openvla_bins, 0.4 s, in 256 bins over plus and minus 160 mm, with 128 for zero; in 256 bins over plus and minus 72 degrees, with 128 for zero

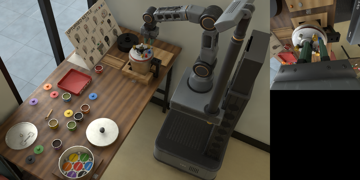R 84 -291 1737, -1 62 78, 90 35 -27, 24. Base. Camera 1420, 0 -62 -78

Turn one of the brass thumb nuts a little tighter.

118 132 104 128 112 109 72 128 128 128
